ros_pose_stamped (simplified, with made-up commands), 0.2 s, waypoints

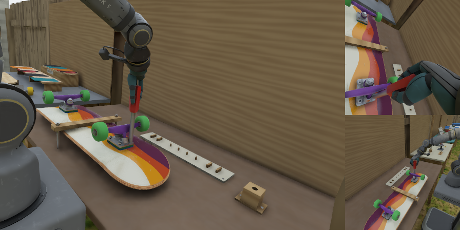R 408 100 234, -1 -1 -100, 76 65 -1, 23, tips 12 21 104, 17 56 105, 3 57 105. Base. Camera 33 -398 377, 72 64 -28, 68 -72 14
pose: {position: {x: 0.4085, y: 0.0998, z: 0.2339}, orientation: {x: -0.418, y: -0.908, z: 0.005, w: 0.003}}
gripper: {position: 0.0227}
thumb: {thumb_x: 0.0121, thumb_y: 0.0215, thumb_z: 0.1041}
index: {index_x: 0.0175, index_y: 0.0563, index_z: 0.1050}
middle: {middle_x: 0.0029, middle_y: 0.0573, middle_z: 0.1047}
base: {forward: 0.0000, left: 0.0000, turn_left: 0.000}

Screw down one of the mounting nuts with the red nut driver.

pose: {position: {x: 0.4097, y: 0.0993, z: 0.2348}, orientation: {x: -0.623, y: -0.783, z: 0.001, w: 0.001}}
gripper: {position: 0.0081}
thumb: {thumb_x: 0.0144, thumb_y: 0.0361, thumb_z: 0.0996}
index: {index_x: 0.0174, index_y: 0.0463, index_z: 0.1023}
middle: {middle_x: 0.0032, middle_y: 0.0519, middle_z: 0.1030}
base: {forward: 0.0000, left: 0.0001, turn_left: 0.000}
